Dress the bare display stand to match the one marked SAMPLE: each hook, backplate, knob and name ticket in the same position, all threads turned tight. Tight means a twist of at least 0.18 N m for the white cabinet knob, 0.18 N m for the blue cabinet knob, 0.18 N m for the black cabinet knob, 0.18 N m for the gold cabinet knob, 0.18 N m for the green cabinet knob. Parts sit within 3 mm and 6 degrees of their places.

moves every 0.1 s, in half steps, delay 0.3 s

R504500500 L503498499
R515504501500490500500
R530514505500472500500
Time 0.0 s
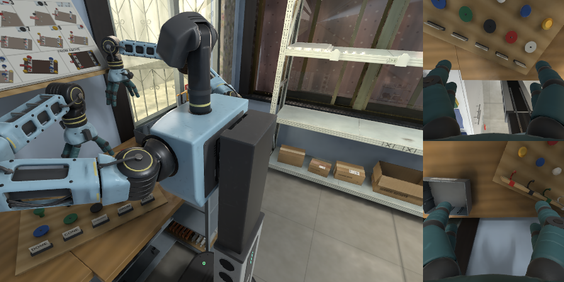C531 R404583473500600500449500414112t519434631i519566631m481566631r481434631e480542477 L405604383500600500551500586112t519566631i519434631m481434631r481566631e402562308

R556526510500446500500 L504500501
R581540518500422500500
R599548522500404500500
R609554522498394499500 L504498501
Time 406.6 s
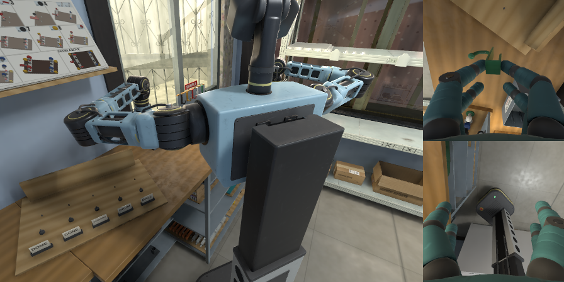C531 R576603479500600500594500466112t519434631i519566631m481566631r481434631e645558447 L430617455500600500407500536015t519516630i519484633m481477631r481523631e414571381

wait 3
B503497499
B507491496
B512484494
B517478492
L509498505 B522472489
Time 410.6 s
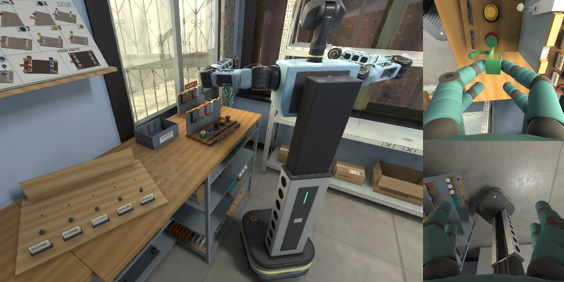C531 R683604569500600500581500441112t519434631i519566631m481566631r481434631e741558519 L535617589500600500421500561015t519516630i519484633m481477631r481523631e501571521

L441500542501500503500
L456500531
L473498515
hold
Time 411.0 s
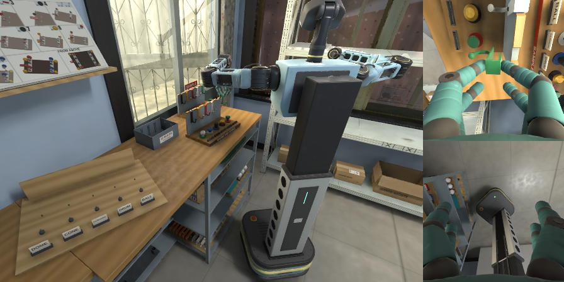C531 R683603569500600500581500441112t519434631i519566631m481566631r481434631e741558519 L524618597501600500421501561015t519516630i519484633m481477631r481523631e503571524

hold
hold
hold
L499512497
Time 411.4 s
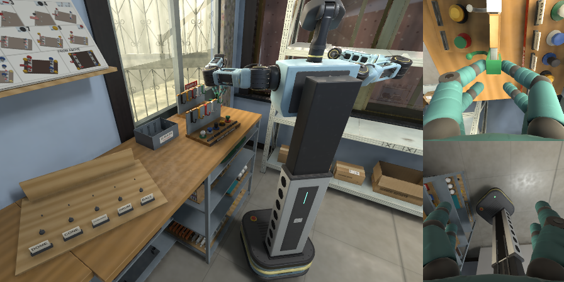C531 R683603569500600500581500441112t519434631i519566631m481566631r481434631e741558519 L518618602500600500421501561015t519516630i519484633m481477631r481523631e505571526

L498524495
L498534495
L498538495
L500540496
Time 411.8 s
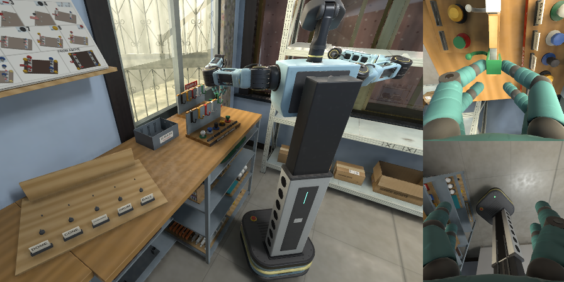C531 R683603569500600500581500441112t519434631i519566631m481566631r481434631e741558519 L518619602500600500421500561015t519516630i519484633m481477631r481523631e505571526

L499538497
L501526498
hold
hold
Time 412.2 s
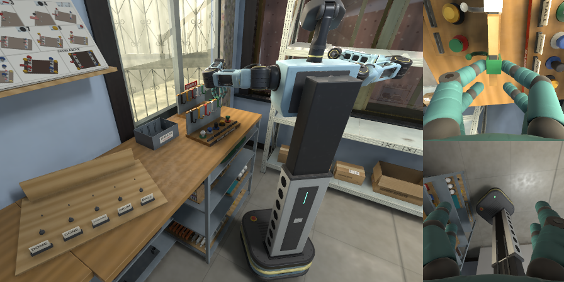C531 R683603569500600500581500441112t519434631i519566631m481566631r481434631e741558519 L518626601500600500421500561015t519516630i519484633m481477631r481523631e504573525

hold
Lt500501501i500506498
L499496497t500500501i500502499
L499482497t500501500i500499500m500499500r500501500
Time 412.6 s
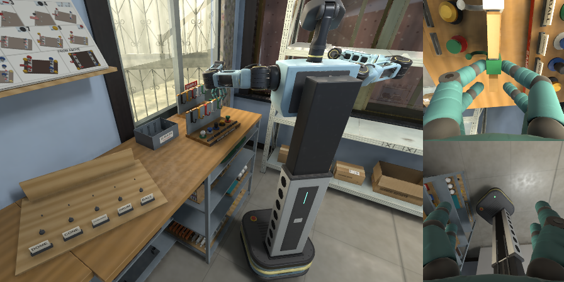C531 R683603569500600500581500441112t519434631i519566631m481566631r481434631e741558519 L518628601500600500421500561015t519516630i519484633m481477631r481523631e505574525

L499464497t500502499i500496500m500496500r500504500
L501440498500502500500t500503499m500498500r500502500
L501422498m500501500r500499500
L501410496t500502500i500492499
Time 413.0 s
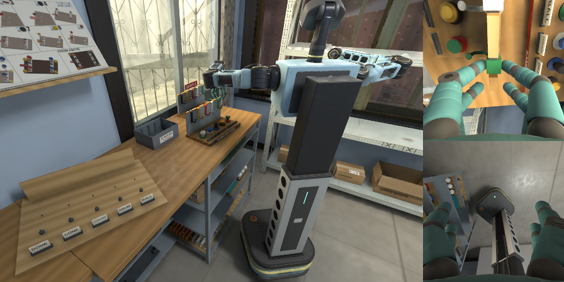C531 R683603569500600500581500441112t519434631i519566631m481566631r481434631e741558519 L517627601500600500421500561018t519518631i519483633m481477631r481523631e505574525

L501410498t500502501i500494498
L501422498i500497498
L501442498
L501466498i500501499
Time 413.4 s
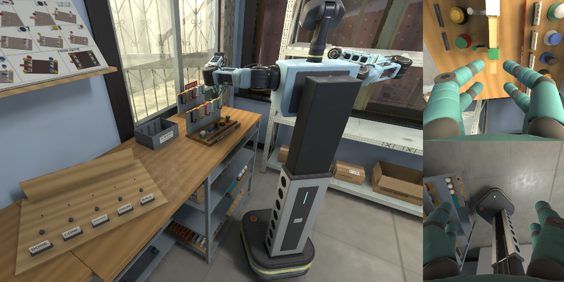C531 R683603569500600500581500441112t519434631i519566631m481566631r481434631e741558519 L518613601500600500421500562026t519521630i519478633m481477631r481523631e504570526

Lt500501500
hold
hold
hold
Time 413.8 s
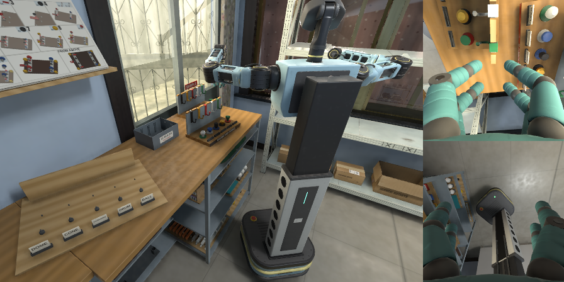C531 R683603569500600500581500441112t519434631i519566631m481566631r481434631e741558519 L518604601500600500421500562029t519522631i519477631m481477631r481523631e505566527

L489502483500516500500
L477508466500534500500
L459518444500560500500
L446530426500578500500
L438536415500592500500
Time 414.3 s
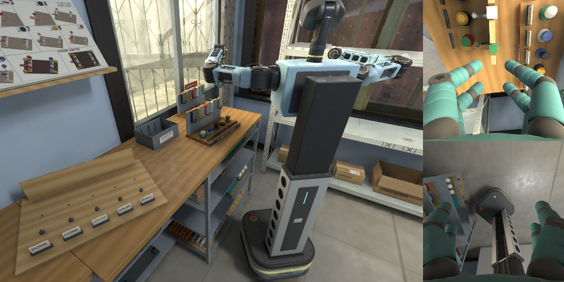C531 R683603569500600500581500441112t519434631i519566631m481566631r481434631e741558519 L517604600500600500425500566030t519523631i519477631m481477631r481523631e505566527

L435540411498596499500
L437540412498596499500
L441538418498592499500
L451530430498578499500
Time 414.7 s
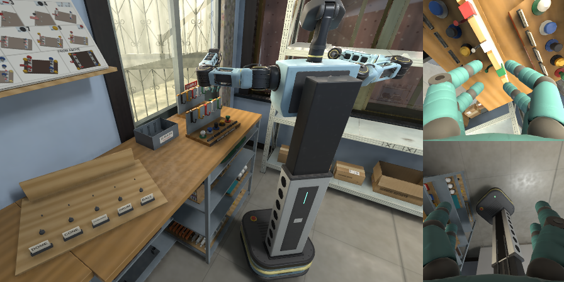C531 R683603569500600500581500441112t519434631i519566631m481566631r481434631e741558519 L507609587500600501465499594030t519523631i519477631m481477631r481523631e497567514

L462522447500560500500
L480512469500536500500
hold
L500500496
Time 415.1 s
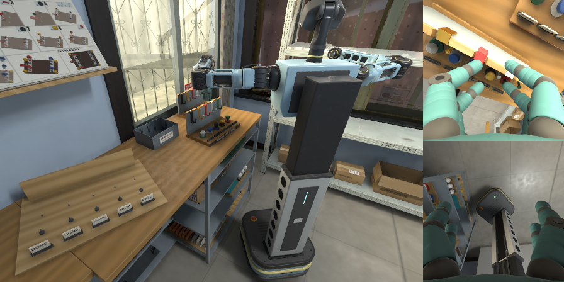C531 R683603569500600500581500441112t519434631i519566631m481566631r481434631e741558519 L497616574500600500518500598030t519523631i519477631m481477631r481523631e491567499

hold
hold
hold
B499502505
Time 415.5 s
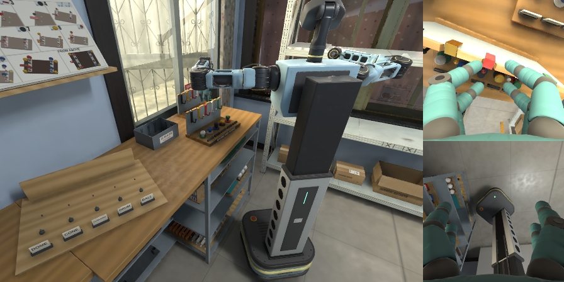C531 R683603569500600500581500441112t519434631i519566631m481566631r481434631e741558519 L495617571500600500529500596030t519523631i519477631m481477631r481523631e490566494

B498505514
B497509525
L495500496500500500500 B495512535
B494516544
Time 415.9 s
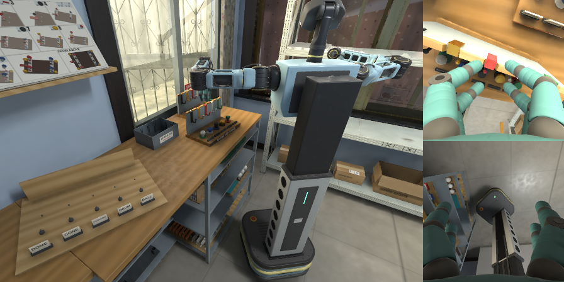C531 R682604569500600500581500442112t519434631i519566631m481566631r481434631e740558519 L494617569500600500528500596030t519523631i519477631m481477631r481523631e490566494

B493519552
B491521560
B490523567
B489525572
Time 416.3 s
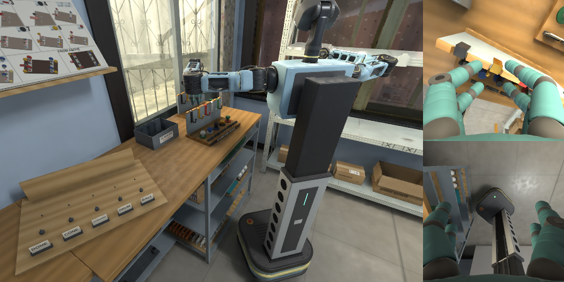C531 R665603573500600500587500451112t519434631i519566631m481566631r481434631e730558529 L478617552500600500516500599030t519523631i519477631m481477631r481523631e484566478

B488526575
B488527578
B488527580
B488527580
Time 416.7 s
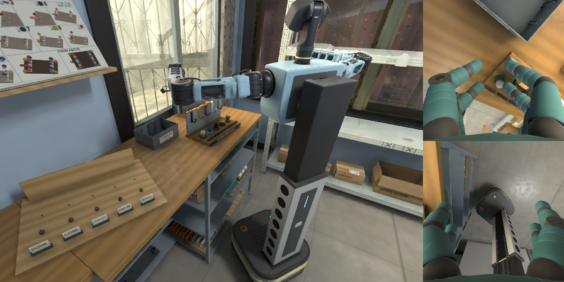C531 R634603574500600500595500470112t519434631i519566631m481566631r481434631e708558544 L456617515500600500496500600030t519523631i519477631m481477631r481523631e477566445

B488527578
B489526575
B489525570
L504498500 B490523565
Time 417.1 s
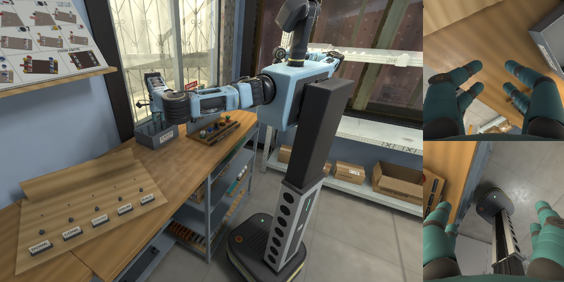C531 R598603567500600500600500494112t519434631i519566631m481566631r481434631e678558556 L439617467500600500472500596030t519523631i519477631m481477631r481523631e477566405

B491520559
B493517551
B494515542
B495512533
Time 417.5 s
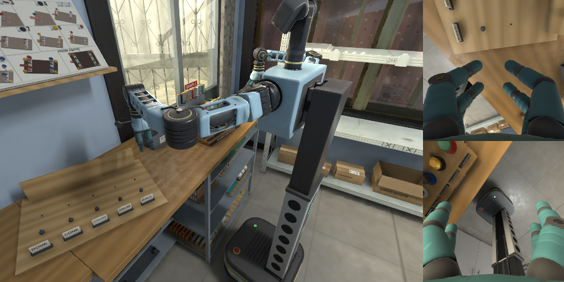C531 R570603554500600500599500515112t519434631i519566631m481566631r481434631e649558560 L435617423500600500453500588030t519523631i519477631m481477631r481523631e485566370

B497508523
B499504513
hold
hold
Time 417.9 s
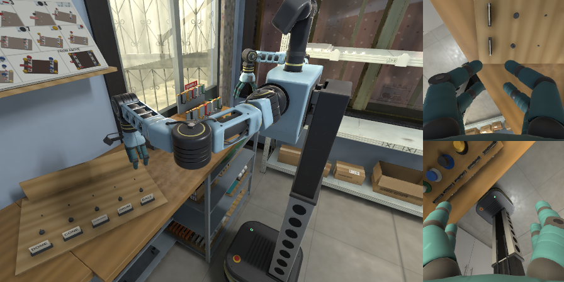C531 R555603545500600500596500527112t519434631i519566631m481566631r481434631e631558560 L437617399500600500442500582030t519523631i519477631m481477631r481523631e494566349

hold
hold
hold
hold
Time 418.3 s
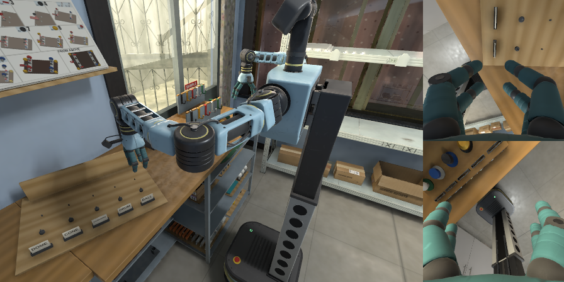C531 R553603544500600500596500528112t519434631i519566631m481566631r481434631e628558560 L437617396500600500441500581030t519523631i519477631m481477631r481523631e495566346

hold
hold
L504516501t500495500i500504500m500504500r500496500
L504536501i500505500m500505500r500495500
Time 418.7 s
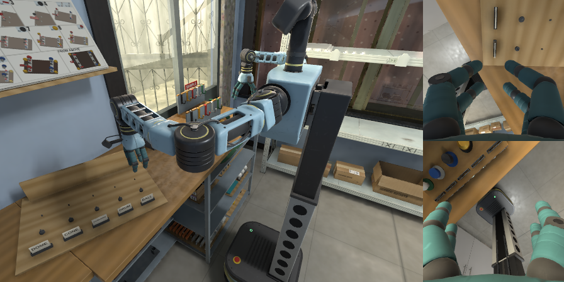C531 R553603544500600500596500528112t519434631i519566631m481566631r481434631e628558560 L437617396500600500441500581030t519523631i519477631m481477631r481523631e495566346

L504564501t500495500
L503582503t500496500i500505500m500505500r500495500
L505598504500502500500t500497499i500504499m500504499r500496499
L505604504t500494498i500509497m500509497r500491497
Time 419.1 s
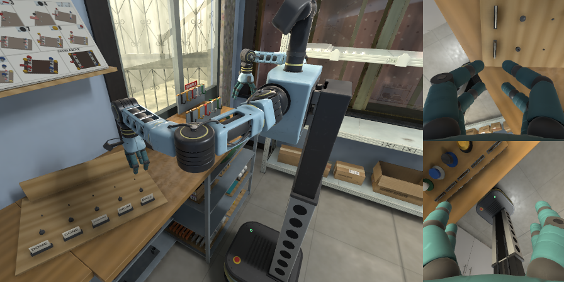C531 R553603544500600500596500528112t519434631i519566631m481566631r481434631e628558560 L438621397500600500441500581022t519519631i519480631m481481631r481519631e495567346

L505608504t500499500i500502500m500502500r500498500
L505606504t500497500i500505499m500505499r500495499
L506598502t500502501i500497502m500497502r500503502
L506584502
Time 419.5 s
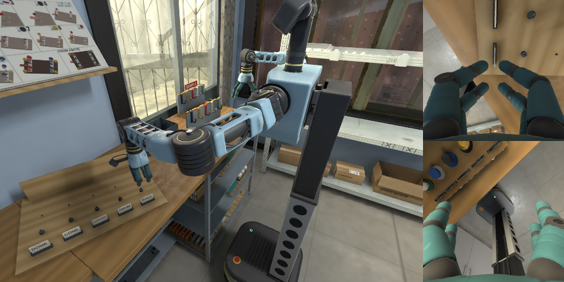C531 R553603544500600500596500528112t519434631i519566631m481566631r481434631e628558560 L438639397501600499442501581011t519514630i519487630m481487630r481513630e494570347

L504566500
L502546501
L502524501m500499500r500501500
hold
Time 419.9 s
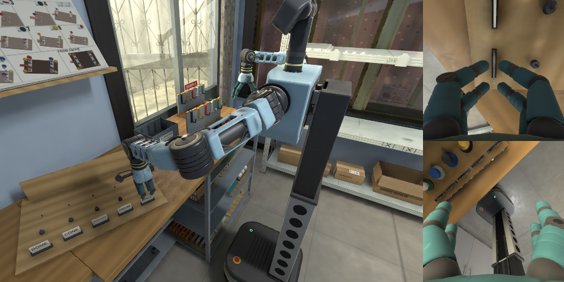C531 R553603544500600500596500528112t519434631i519566631m481566631r481434631e628558560 L438656398501600499442501581013t519515631i519486631m481486631r481514631e493575350

L503500499
hold
hold
Lt500496500i500505500m500505500r500495500
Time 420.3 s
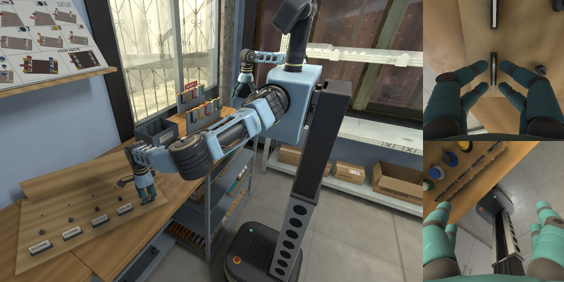C531 R553603544500600500596500528112t519434631i519566631m481566631r481434631e628558560 L438661398500600500442501581014t519515631i519485631m481485631r481515631e492578352

hold
Lt500496500i500506500m500505500r500495500
Lt500496500i500506500m500505500r500495500
Lt500496500i500506500m500505500r500495500
Lt500496500i500505500m500505500r500495500
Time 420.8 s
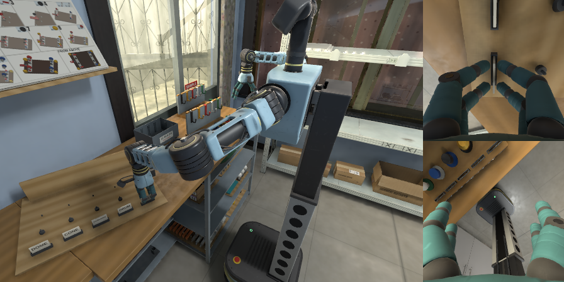C531 R553603544500600500596500528112t519434631i519566631m481566631r481434631e628558560 L438661398500600500442501581007t519512631i519488631m481488631r481512631e492578352

L503490499t500499500i500502499m500502499r500498499
L503474499t500497498i500507496m500506497r500494497
L502446501t500493496i500512493m500511494r500489494
L501416503500496500500t500492496i500513493m500513494r500487494
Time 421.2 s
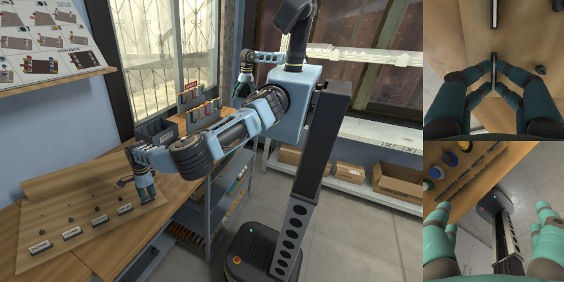C531 R553603544500600500596500528112t519434631i519566631m481566631r481434631e628558560 L438661398500600500442500581000t519509631i519492632m481492632r481508632e492578352

L497406518500474500500i500512494
L493418547500440500500
L488442572501410498500e470502540
L485466584503394499500e462510554
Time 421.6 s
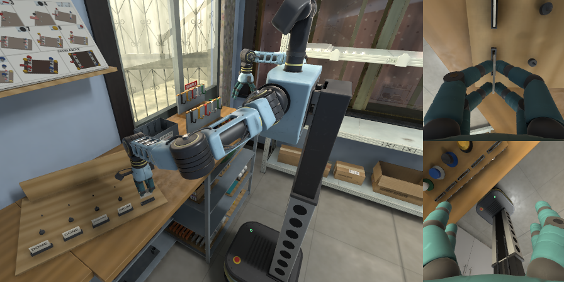C531 R553603544500600500596500528112t519434631i519566631m481566631r481434631e628558560 L438650398500600500440500580000t519508630i519494631m481493631r481507631e493575350

L487482581500398500500e466514556
L491490565500416500500e473512548
L495494543500442500500
L499496521502470501500
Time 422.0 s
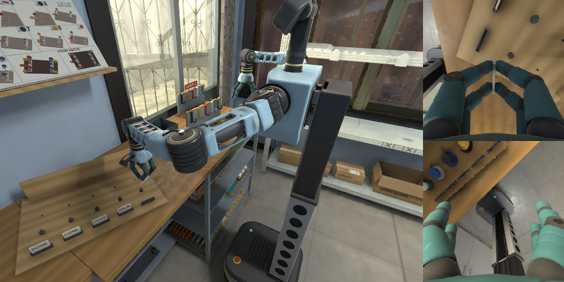C531 R553603544500600500596500528112t519434631i519566631m481566631r481434631e628558560 L436640411500600500407500538000t519508630i519494631m481493631r481507631e489574355

hold
L502498501
hold
hold
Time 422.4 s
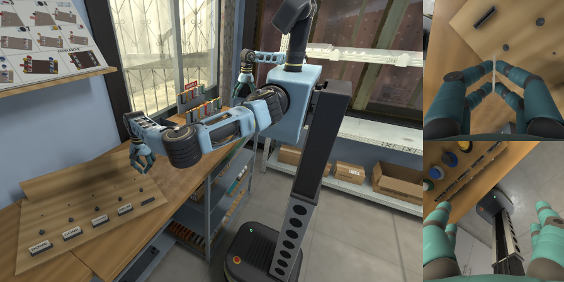C531 R553603544500600500596500528112t519434631i519566631m481566631r481434631e628558560 L434640418500600500400500505000t519508630i519494631m481493631r481507631e486576361

B499499497
B496494488
B492488475
B488482462
B484478451
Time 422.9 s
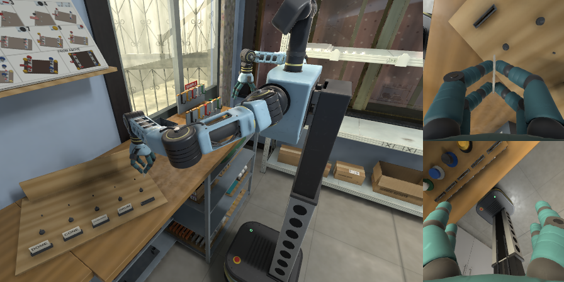C531 R554603544500600500596500528112t519434631i519566631m481566631r481434631e629558560 L434640419500600501400500506000t519508630i519494631m481493631r481507631e486576362

B480473442
L504498500499500502500 B477470434
L503498497 B475467428
B474466425
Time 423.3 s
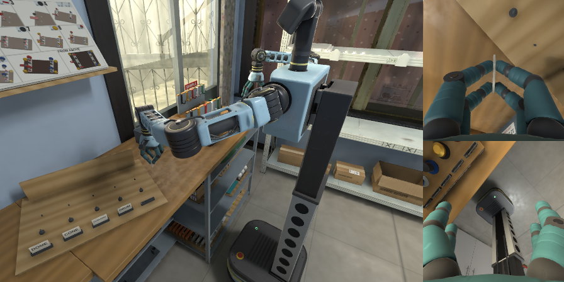C531 R573603551500600500599500517112t519434631i519566631m481566631r481434631e650558558 L441640439500600501401500516000t519508630i519494631m481493631r481507631e486576376

B474466425
B475467427
B476469431
B478472437
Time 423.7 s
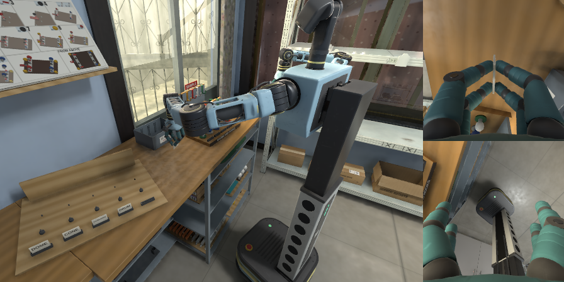C531 R615603558500600500600500496112t519434631i519566631m481566631r481434631e691558549 L462640476500600501407500537000t519508630i519494631m481493631r481507631e493576406

B482476446
B486481457
B490486469
B494492482
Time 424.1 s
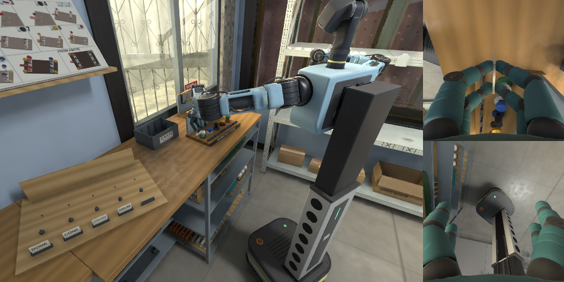C531 R657604556499600500597500475112t519434631i519566631m481566631r481434631e728558531 L490639508500600500417499555000t519508630i519494631m481493631r481507631e505576432

hold
hold
hold
hold
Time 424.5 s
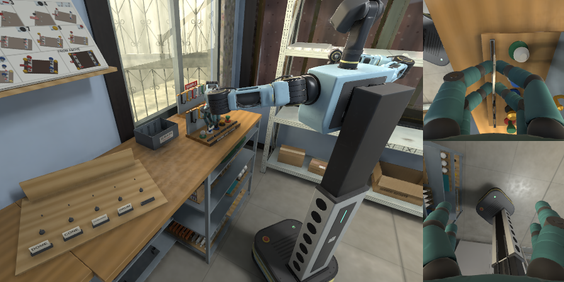C531 R676603552499600500594500466112t519434631i519566631m481566631r481434631e744558520 L505639521500600501423499563000t519508630i519494631m481493631r481507631e512576444

hold
hold
hold
hold
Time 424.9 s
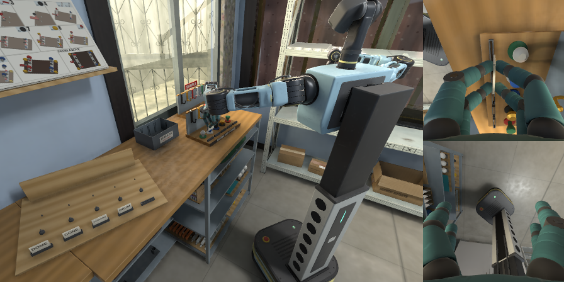C531 R674603552500600500594500466112t519434631i519566631m481566631r481434631e744558520 L504640521500600501423500563000t519508630i519494631m481493631r481507631e512576444

hold
L498510493500498500500
L498524489500496500500i500511495m500512494r500488494
L495540485500494500500
